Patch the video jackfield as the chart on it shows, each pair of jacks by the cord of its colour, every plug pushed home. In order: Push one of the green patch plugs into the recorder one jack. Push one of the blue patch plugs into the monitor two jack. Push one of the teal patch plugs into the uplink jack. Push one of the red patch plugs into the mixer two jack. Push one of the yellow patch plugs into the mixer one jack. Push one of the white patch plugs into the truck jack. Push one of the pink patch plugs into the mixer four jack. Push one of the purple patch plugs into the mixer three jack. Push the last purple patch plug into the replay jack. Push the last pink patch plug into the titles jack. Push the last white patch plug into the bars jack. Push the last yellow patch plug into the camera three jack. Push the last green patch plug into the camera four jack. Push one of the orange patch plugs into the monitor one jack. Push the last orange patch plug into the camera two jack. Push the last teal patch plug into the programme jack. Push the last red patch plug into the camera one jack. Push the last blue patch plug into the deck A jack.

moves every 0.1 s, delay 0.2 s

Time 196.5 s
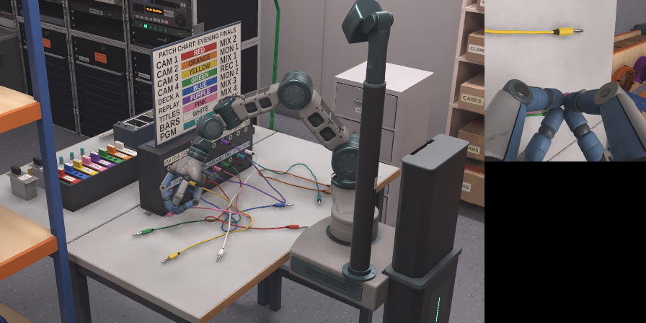C525 R451758728456581460410458513006t500484655i510500653m500510653r486500656e546677753

R527470533500517499500t500515492i482500488m500482488r523500485
R529476535500518499500t500517490i479500485m500479485r526500482
R530481536500519499500t500519489i477500484m500476483r529500480
R530486537500519499500
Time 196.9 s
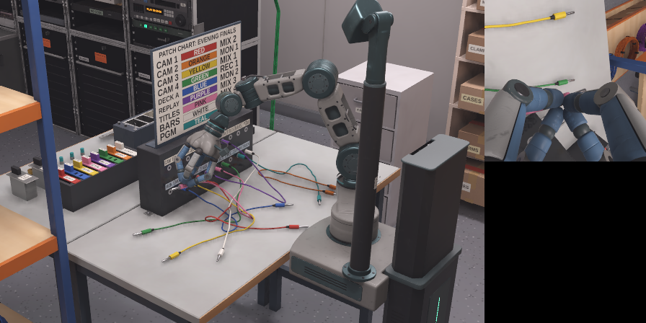C525 R462743742449581472416459534006t500484655i509500653m500509653r486500656e564670752

R530490538500519499500i477500484m500477483
R531494539501520499500
R531497539501520499500
R530499538500520498500
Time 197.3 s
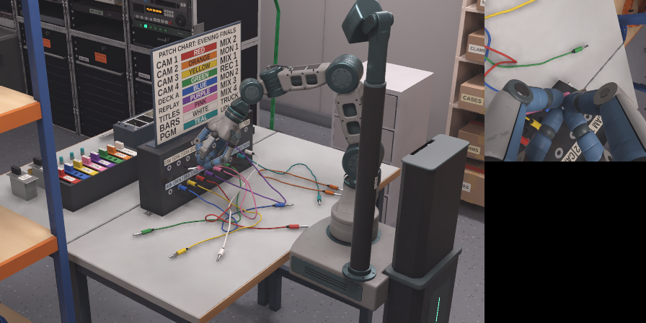C525 R474738758444582487428460557005t500484655i509500653m500509653r486500656e580666750

R530500539500520498500t500516490i480500486m500480486r526500482
R531501539500520499500t500518490i479500485m500478485r527500481
R531500539500520499500t500513493i485500490m500485490r521500487
R531500539500520499500t500510495i489500493m500489493r517500490
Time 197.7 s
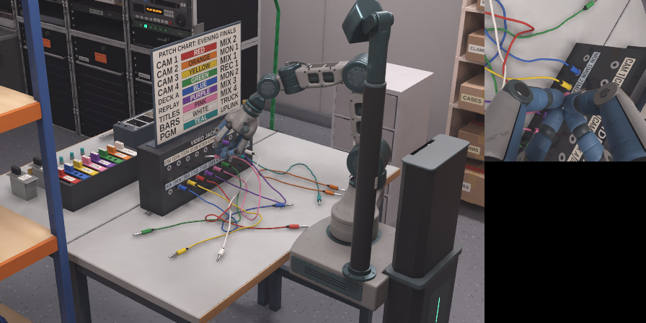C525 R487738775444582504447460575005t500484655i509500653m500509653r486500656e590665747

R530502538500520499500t500508496i492500495m500492495r513500492
R530502538500520499500t500507497i494500497m500493497r512500494
R530502539500520499500m500493496
R526504540500519499500i493500496
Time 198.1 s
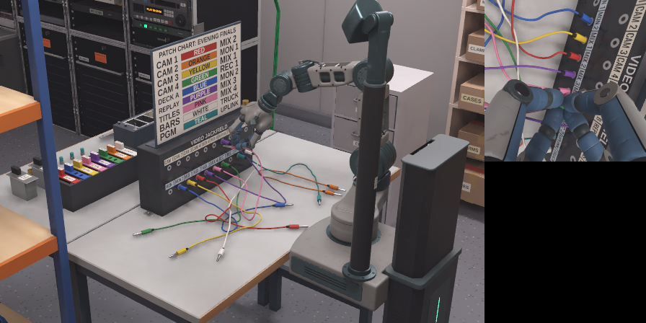C525 R501738792448583520471461588006t500484655i510500653m500510653r486500656e595665745

R520508540500518499500
R508512535500514499500t500508496i491500495m500491495r514500492e488505513
R493515527t500509495i489500494m500489493r515500491
R487515518501502500500t500511494i486500492m500486491r519500489
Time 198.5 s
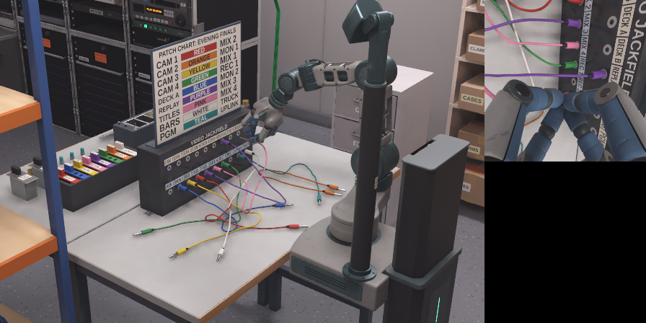C525 R510741811456584533497462593006t500484656i510500653m500510654r486500656e593666747

R485511512501501500500t500513492i483500489m500483489r522500486
R490506506t500515491i480500487m500480487r525500484
R497502502t500514492i482500488m500482488r523500485
Rt500509496i490500494m500490494r515500491
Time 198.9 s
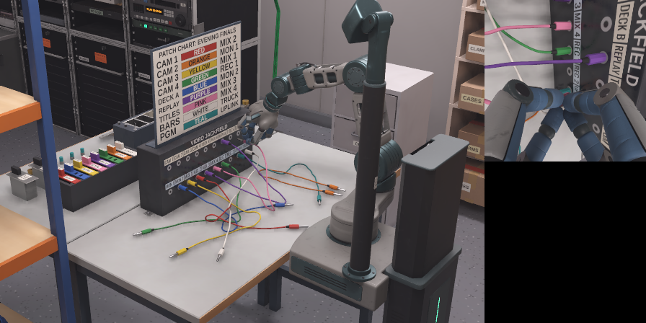C525 R506746817458584534499462592006t500484655i509500653m500509653r486500656e587667753

Rt500507497i494500496m500493496r512500493
hold
R498500501
R495499503501502501500
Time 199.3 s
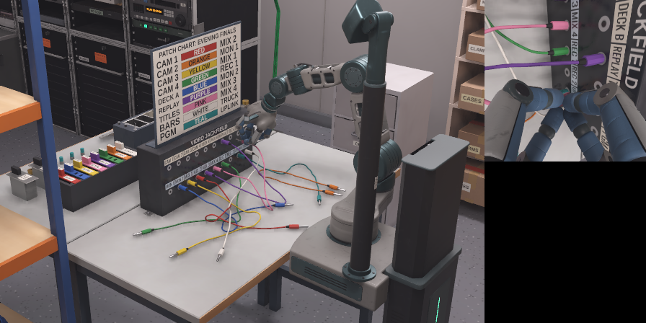C525 R505746817457584534499461592006t500484656i510500653m500510654r486500656e586667753

R492499505502502502500
R492499505501501501500
R494500505
R495500504
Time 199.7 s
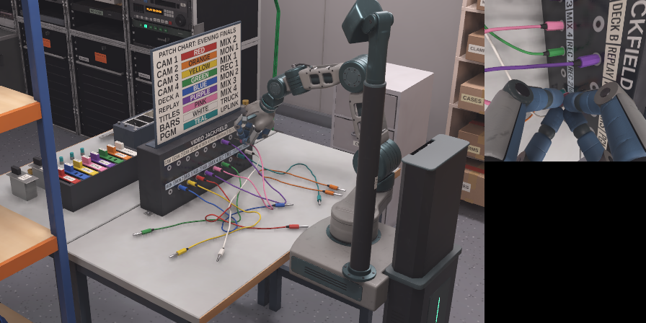C525 R503746818457582536501460592006t500484656i510500653m500510654r486500656e585668754

R496500503
R496499503
R497500503
R497500503
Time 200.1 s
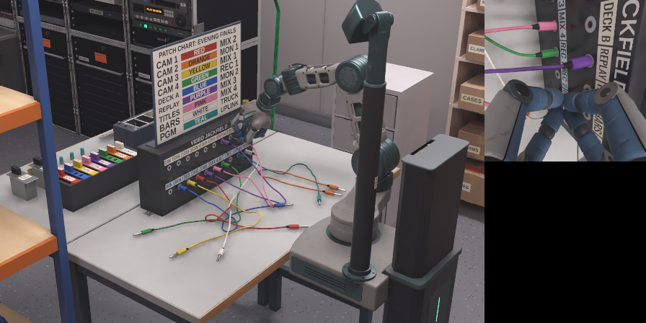C525 R501746820457583536501460592006t500484656i510500653m500510654r486500656e583668755

hold
hold
hold
R499500501
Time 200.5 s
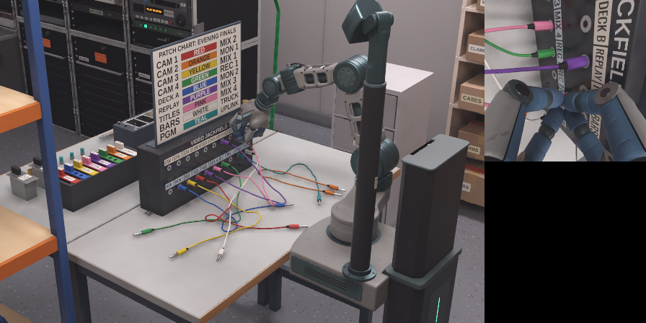C525 R500746821457583536501460592006t500484656i510500653m500510654r486500656e582669756

R497500502
R496500503501500501500
R496500503502500502500
R496500503503500504500
R496500503504500506500t500509495i489500494m500489494r515500491
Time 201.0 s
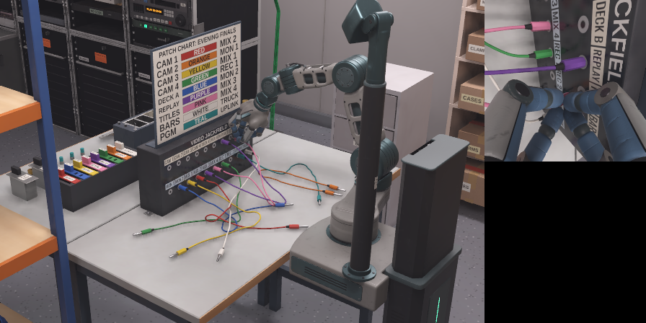C525 R499746822456582537502460591006t500484656i510500653m500510654r486500656e581669756

R495500503505500507500t500511494i486500492m500486492r519500489
R494500504506500507500t500514492i483500489m500483489r522500486
R494501504506500507500t500516491i480500487m500480486r525500484
R495499504505500507500t500518490i478500484m500478484r528500481
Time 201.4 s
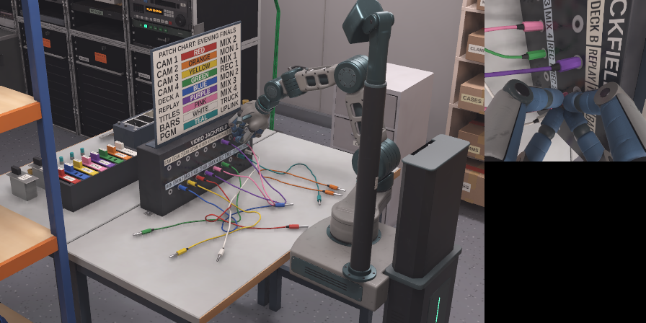C525 R497746823450575542506454589006t500484655i509500653m500509653r486500656e583669755

R493500506504500505500t500519489i477500483m500476483r529500480
R491500507
R490500508m500477483
R488500509501500501500
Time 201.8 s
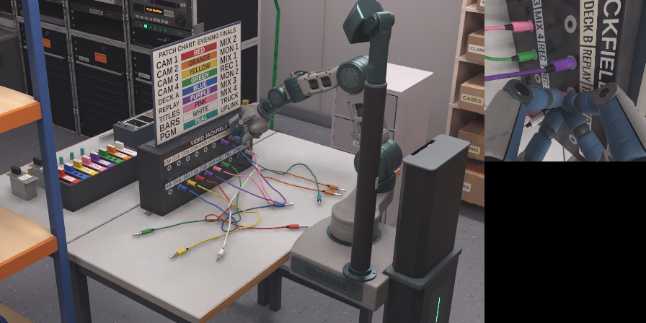C525 R497746823446571546508451587005t500484655i509500653m500509653r486500655e583669755

R490500508500500500500
hold
hold
hold
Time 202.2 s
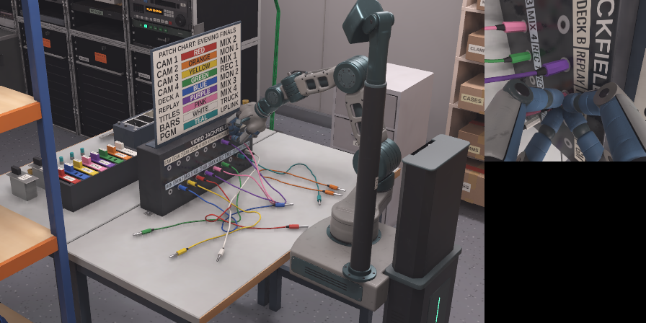C525 R495746825446571545508451587005t500484655i509500653m500509653r486500655e581669756

hold
R498500501t500517490i479500485m500478485r527500481
R499499499t500510495i489500493m500489493r517500490
R499493498t500499500i505500502m500505501r500500499
R501487498t500493502i513500504m500513504r492500502
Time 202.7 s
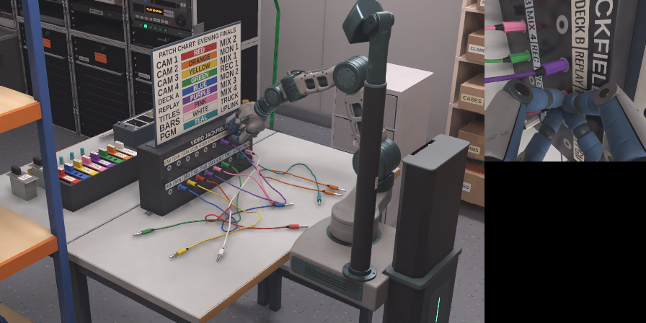C525 R495746825446571545508451587005t500484655i509500653m500509653r486500655e582669756

R507480493t500492502i513500504m500513504r491500502
R515479487500499500500t500496502i508500503m500507503r493500502
R519483476499495499500i503500502r498500501
R519490467498490498500
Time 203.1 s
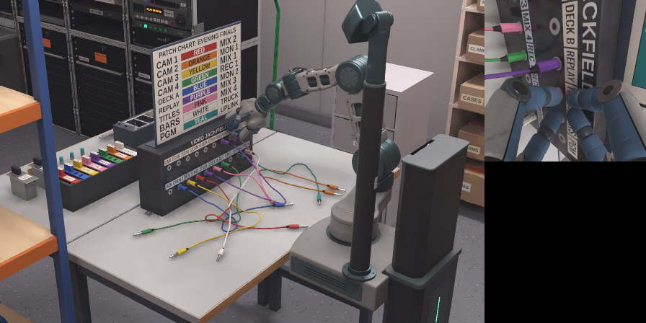C525 R496740823445570546508450586023t500478657i520500656m500520657r479500657e587667752

R511497461498484496500
R502502459497478495500
R494505459497475494500
R493506460497475494500
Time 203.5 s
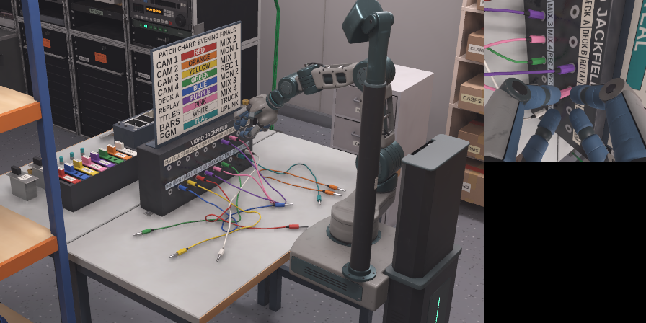C525 R502736806440574531487453587022t500479657i521500658m500520657r479500657e596665746

R492505460498475494500
R491504460498475494500
R490503460499474494500
R491503460499474494500
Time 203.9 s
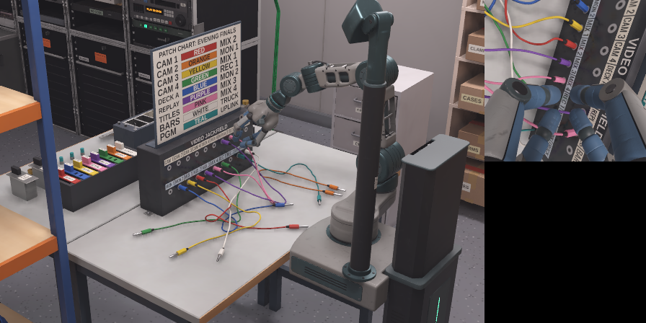C525 R500738791440579511457456579022t500479657i521500658m500520657r479500657e595665746

R491502460500474493500
R491501459501475493500
R490501459501475494500
R490501459501475494500
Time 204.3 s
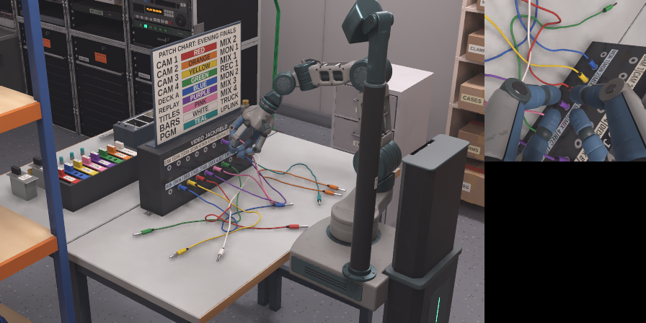C525 R496739773447584490427462557022t500479657i521500658m500520657r479500657e590666749

R490501460502475494500
R491503459503475495500
R491505459504475495500e477506503
R491506459504475495500
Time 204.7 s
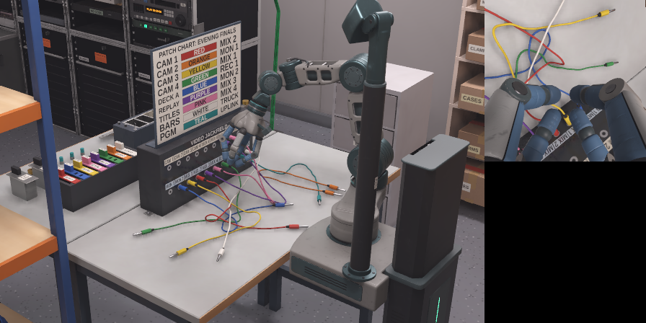C525 R493740755461589475409467526022t500479657i521500658m500520657r479500657e581666751

R491509459504475496500
R490512459504476497500
R491516460505476497500
R492518461505477497500
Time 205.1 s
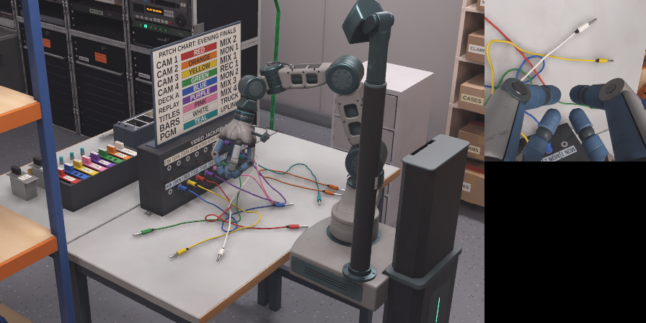C525 R490743738477593470404473489022t500479657i521500658m500520657r479500657e570669750

R492520464504479498500
R493520468504482498500
R495517474504485499500
R495513479503487500500
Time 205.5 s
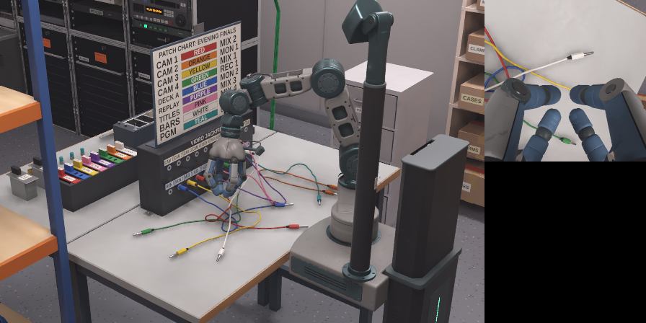C525 R487751722491595471412478457022t500479657i521500658m500520657r479500657e558671747

R497509485502491500500
R498506490501495500500
R499503495501497500500
R500501499
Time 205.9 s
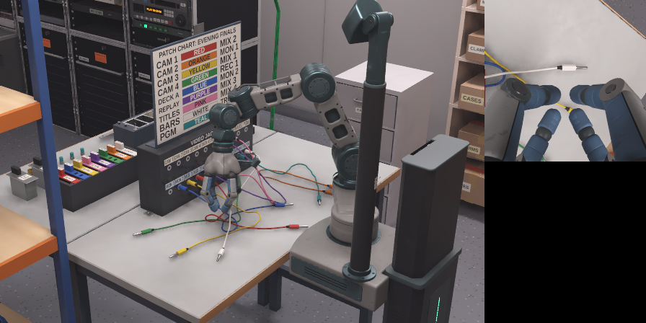C525 R485756714497596474421482442022t500479657i521500658m500520657r479500657e553672744

hold
hold
R500503499498501501500
R500507497495502501500
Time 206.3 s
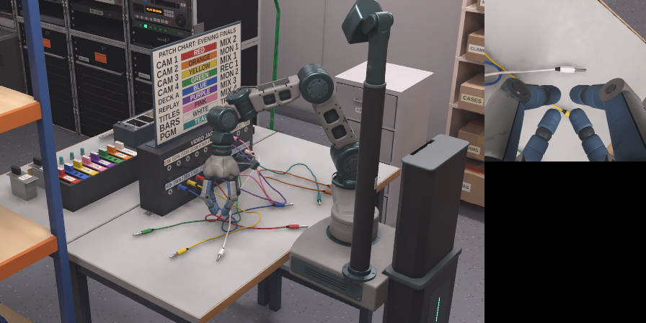C525 R485757713497597475422482440022t500479657i521500658m500520657r479500657e553672744

R501511496493503501500
R501515494491503501500
R501521492488504502500
R501524491486505503500
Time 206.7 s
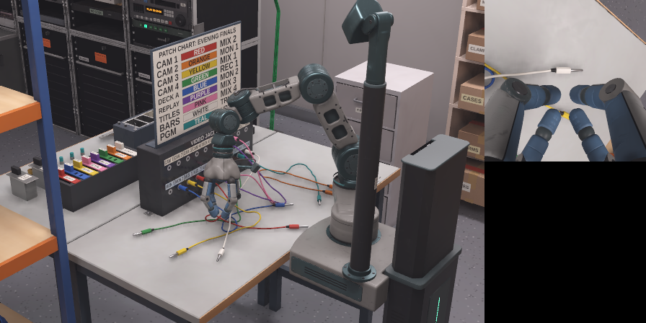C525 R485760712495594468420477444022t500479657i521500658m500520657r479500657e552673745

R502526491486505503500
R502527490486505503500e494515507
R502527492489504503500
R502525495492502502500
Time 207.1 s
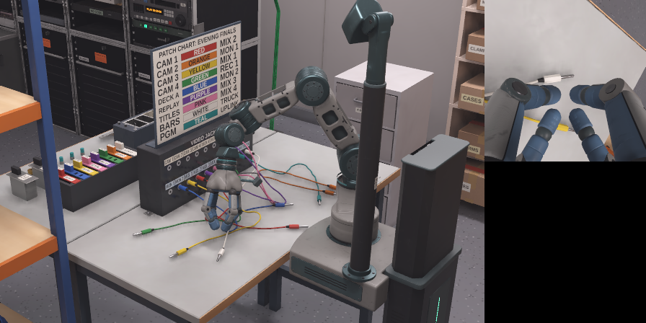C525 R486770707489586451418464456021t500480657i521500658m500520657r479500657e550678748

R500520498496501501500
R500516499
R501512500
R501510500
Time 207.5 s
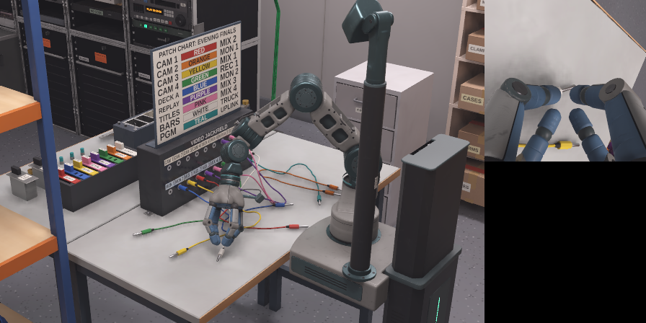C525 R486781705486581443417459462021t500480657i521500658m500520657r479500657e546682749

R499508500
R499505500
R500503500
hold
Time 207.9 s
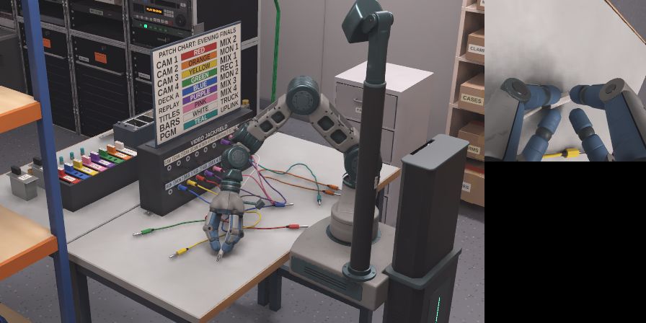C525 R486784705486581443417458462021t500480657i521500658m500520657r479500657e544684749

hold
Ri494500500m500495500
hold
hold
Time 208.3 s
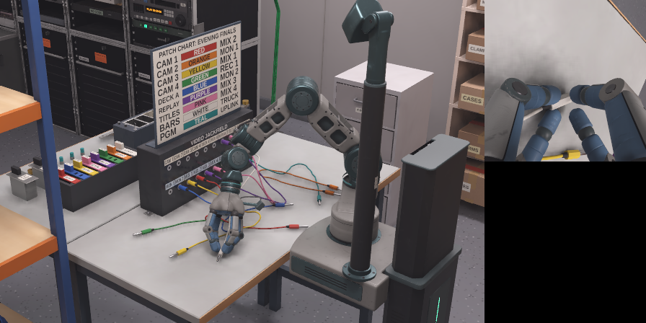C525 R486784705485581443417458462021t500480657i521500658m500520657r479500657e544684749

Rt500508496i489500493m500490494r512500494
Rt500516492i478500485m500479486r525500486
Rt500521487i472500478m500472479r532500479
Rt500514493i484500489m500484489r523500487
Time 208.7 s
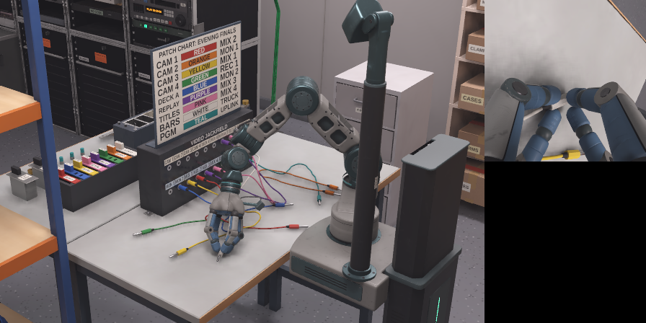C525 R486784705486581443417459462012t500482656i512500655m500512655r481500656e544684749

Rt500508496i493500496m500493496r514500493
Rt500506498i494500497m500494497r510500495
R500500500
Rt500508496i490500494m500490494r514500492
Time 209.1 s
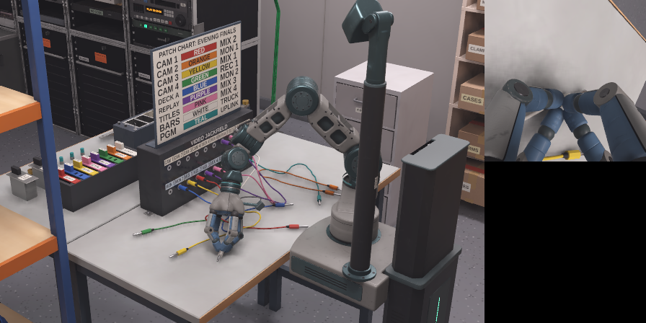C525 R486784705486581443417458462006t500485655i509500653m500510653r485500655e544684749

Rt500511495i487500492m500486492r518500490
Rt500509495i488500493m500488493r516500491
R500500500t500506497i493500496m500493496r511500494
R500497500t500507496i492500495m500492495r513500493
R500493500t500506497i494500496m500493496r511500494
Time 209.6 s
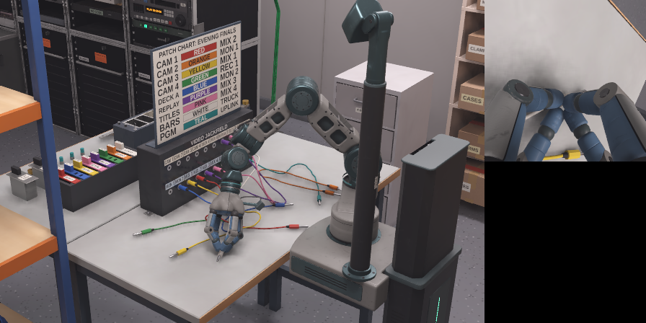C525 R486784705486581443417459462006t500485655i509500653m500510653r485500655e544684749

R500485500499501501500
R500476501499502501500
R502468505500505500500
R504464510500509499500
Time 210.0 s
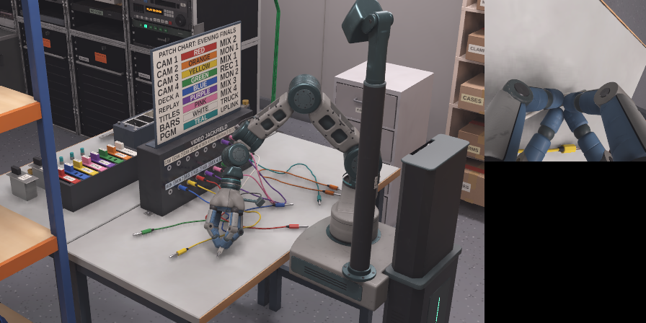C525 R486776705483581443417458464007t500484655i510500653m500510653r485500655e548681749

R507461519500513500500
R510460527500515500500t500507496i491500495m500491495r513500493
R512460530500516499500t500509495i488500493m500488493r516500491
R511462532500516499500t500512494i485500491m500485491r519500489
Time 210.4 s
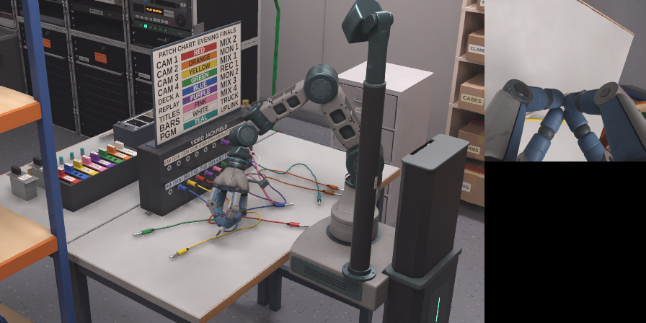C525 R489760714473581448411458481007t500484655i509500653m500510653r485500655e563672750

R511466534501517500500t500514492i482500488m500482488r522500486
R512470536501518500500t500516491i480500486m500479486r525500484
R513474538500519499500t500518489i477500483m500476483r528500481
R513478539500519499500i477500484
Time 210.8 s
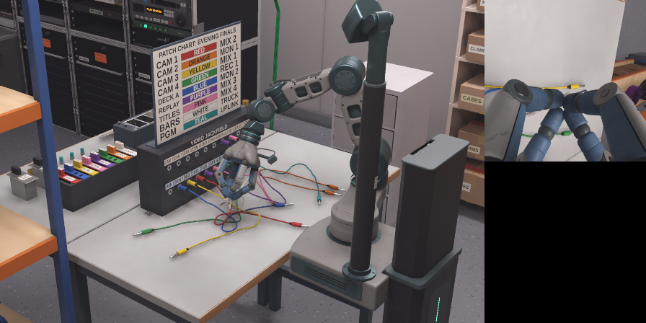C525 R493747727462581456409458501006t500485655i509500653m500510653r485500655e580667749

R513484540500520499500
R514488541500520499500
R514491542500521499500t500516491i481500486m500480486r525500483
R514493542501521500500t500517490i479500485m500478485r527500482
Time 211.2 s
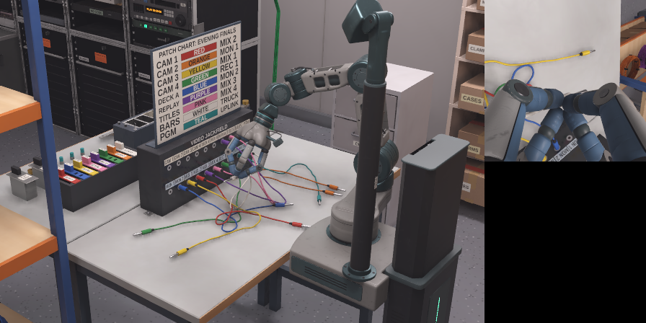C525 R498740745452582468413459528005t500485655i508500653m500509653r485500655e592665746

R514496542501521500500t500518490i478500484m500477484r528500481
R514499542500522499500t500516491i481500486m500480486r525500483
R513500543500522499500t500510495i488500493m500487492r517500490
R513500542500521499500t500507497i493500496m500492496r512500494
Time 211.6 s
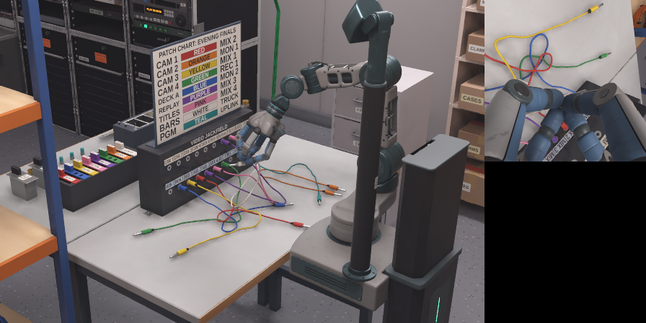C525 R505738766444582487428460556006t500485655i508500653m500509653r485500655e600665743

R514500542501521499500t500509495i489500493m500489493r516500491
R514500542501522499500t500507497i492500495m500492495r513500493
R514501542500522499500m500491495
R513501542500521500500t500509495i489500493m500488493r516500491
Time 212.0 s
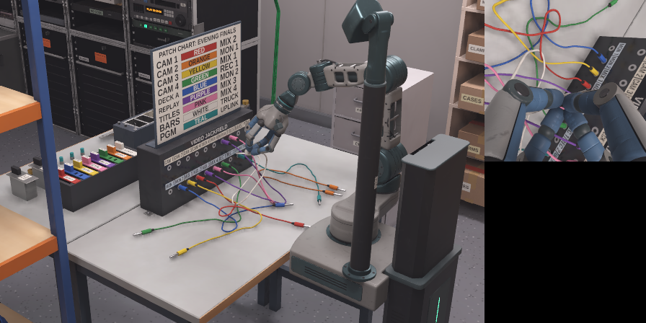C525 R510738782444583503445461574006t500485655i509500653m500510653r485500655e602665741

R513501542501521500500t500508496i490500494m500489494r514500492
R513501542501522499500t500509495i489500493m500488493r516500491
R512502542500522499500t500512494i486500491m500485491r519500489e495504508
R511504543500521499500t500514492i482500488m500482488r522500486
